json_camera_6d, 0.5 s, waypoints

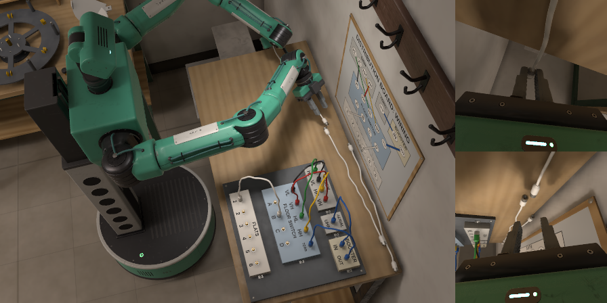R 341 -158 1743, 53 76 39, 70 -65 31, 32. L 180 -467 1987, -9 -16 98, -92 39 -2, 13. Base. Camera 1542, -9 -49 -87
{"right": {"position": [0.341, -0.158, 1.743], "rotation": [-0.486, -0.108, 0.867, 0.698, -0.645, 0.311], "gripper": 0.032}, "left": {"position": [0.180, -0.467, 1.987], "rotation": [0.384, 0.904, 0.185, -0.919, 0.394, -0.015], "gripper": 0.013}, "base": [0.000, 0.000, 0.000]}

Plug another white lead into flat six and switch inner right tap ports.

{"right": {"position": [0.356, -0.169, 1.774], "rotation": [-0.524, -0.067, 0.849, 0.637, -0.693, 0.338], "gripper": 0.032}, "left": {"position": [0.072, -0.408, 1.962], "rotation": [0.588, 0.766, 0.262, -0.721, 0.642, -0.260], "gripper": 0.000}, "base": [0.000, 0.000, 0.000]}
